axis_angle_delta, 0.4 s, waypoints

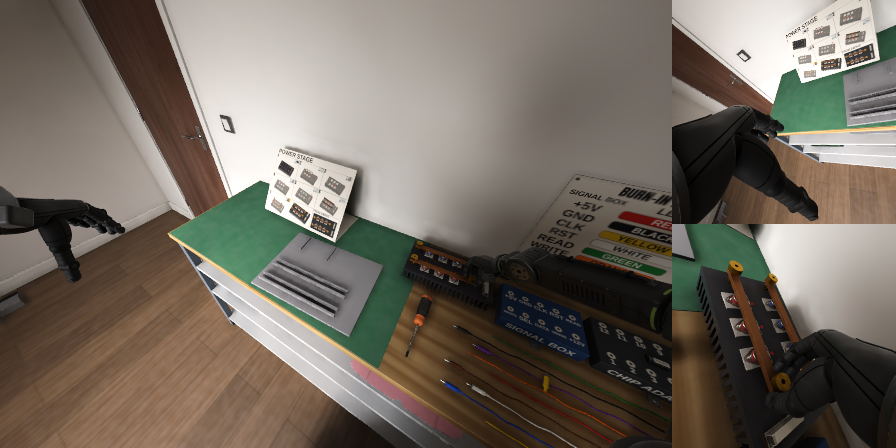R 498 -487 80, -2 0 -100, 100 -2 -2, 24, tips 12 21 104, 20 58 106, 4 58 105, -9 36 48, -18 35 44. L 425 331 404, 0 0 -100, -100 0 0, 81, tips 13 10 103, 18 -89 104, 3 -90 105, -11 -90 102, -24 -88 86. Base. Camera 137 -12 664, 75 -10 -65, -13 -99 0

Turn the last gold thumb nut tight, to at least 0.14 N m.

right position: 0.2 -0.2 0.1; rotation: 0.01 -0.03 1.00 39.3; gripper: 2.4; thumb: 0.0 0.0 0.0; index: 0.0 0.1 0.0; middle: 0.0 0.1 0.0; ring: 0.0 -0.1 0.2; little: 0.0 0.0 0.1
left position: 0.0 0.0 0.0
base: 0.0 0.0 0.0
